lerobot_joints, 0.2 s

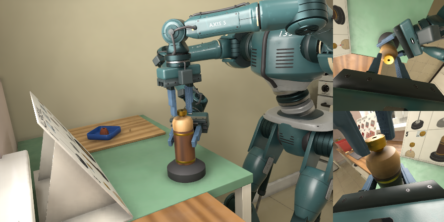R joints 89 23 -118 101 -16 -40 -65, 560 53 958, 75 61 -26, 63 -78 -1, 56. L joints 110 10 -109 64 115 -85 134, 547 42 1045, 0 -1 -100, -99 10 0, 38. Torso joints 395. Base. Camera 966 655 1247, -50 -83 -26, -84 53 -9
{"right_j1.pos": 88.7, "right_j2.pos": 22.6, "right_j3.pos": -117.9, "right_j4.pos": 101.2, "right_j5.pos": -16.4, "right_j6.pos": -40.3, "right_j7.pos": -64.6, "right_grip.pos": 51, "left_j1.pos": 109.8, "left_j2.pos": 9.6, "left_j3.pos": -108.9, "left_j4.pos": 64.3, "left_j5.pos": 114.7, "left_j6.pos": -85.2, "left_j7.pos": 134.5, "left_grip.pos": 34, "t1.pos": 394.5, "forward.pos": 0.0, "left.pos": 0.0, "turn_left.pos": 0.0}

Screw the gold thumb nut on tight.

{"right_j1.pos": 88.6, "right_j2.pos": 22.6, "right_j3.pos": -118.0, "right_j4.pos": 101.2, "right_j5.pos": -16.5, "right_j6.pos": -40.3, "right_j7.pos": -64.6, "right_grip.pos": 36, "left_j1.pos": 109.8, "left_j2.pos": 9.6, "left_j3.pos": -108.8, "left_j4.pos": 64.2, "left_j5.pos": 114.6, "left_j6.pos": -85.3, "left_j7.pos": 134.3, "left_grip.pos": 34, "t1.pos": 394.4, "forward.pos": 0.0, "left.pos": -0.1, "turn_left.pos": 0.0}
